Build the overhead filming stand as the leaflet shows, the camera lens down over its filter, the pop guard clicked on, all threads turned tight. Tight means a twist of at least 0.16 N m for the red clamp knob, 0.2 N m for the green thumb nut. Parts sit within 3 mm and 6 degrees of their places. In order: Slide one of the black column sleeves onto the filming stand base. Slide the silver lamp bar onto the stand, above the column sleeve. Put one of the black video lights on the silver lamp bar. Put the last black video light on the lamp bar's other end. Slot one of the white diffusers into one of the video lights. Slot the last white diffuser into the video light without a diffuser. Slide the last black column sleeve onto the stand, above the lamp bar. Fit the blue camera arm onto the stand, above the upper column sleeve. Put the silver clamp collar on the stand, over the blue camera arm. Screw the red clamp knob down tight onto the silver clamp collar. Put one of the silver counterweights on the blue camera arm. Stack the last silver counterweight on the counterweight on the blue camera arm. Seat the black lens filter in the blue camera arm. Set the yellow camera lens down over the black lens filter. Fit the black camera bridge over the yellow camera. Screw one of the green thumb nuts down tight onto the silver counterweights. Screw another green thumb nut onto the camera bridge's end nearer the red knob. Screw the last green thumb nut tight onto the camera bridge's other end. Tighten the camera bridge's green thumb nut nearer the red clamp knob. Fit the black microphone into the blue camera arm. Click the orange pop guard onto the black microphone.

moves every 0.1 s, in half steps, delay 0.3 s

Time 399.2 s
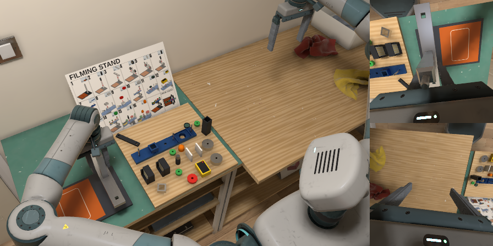C550 R598696517500600500411500455128e654651457 L429754412500600500414500448040e418683327

L503498497500500500512
hold
hold
hold
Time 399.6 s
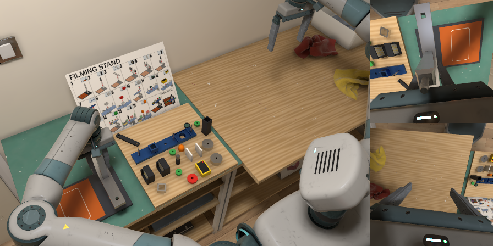C550 R598696517500600500411500455128e654651457 L429754412500600500414500448052e418683327

hold
hold
L502486499
L502470499
L502440499
